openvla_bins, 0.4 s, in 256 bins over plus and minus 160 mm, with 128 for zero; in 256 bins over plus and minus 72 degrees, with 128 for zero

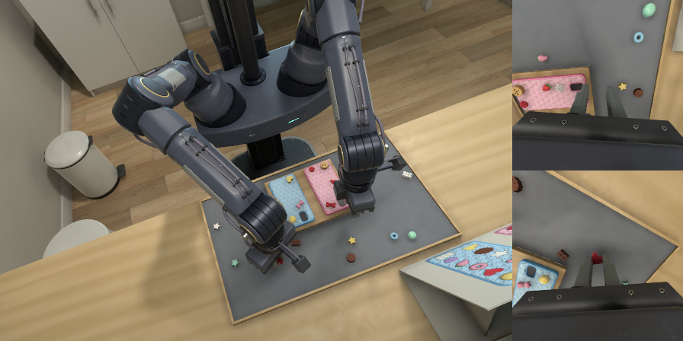R 48 206 800, 16 54 82, -63 70 -33, 17. L 230 87 826, 16 54 83, 15 81 -56, 28. Base. Camera 846, -16 -55 -82

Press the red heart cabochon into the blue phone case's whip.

143 62 161 126 121 117 33 187 162 122 120 101 88 64 128 128 128
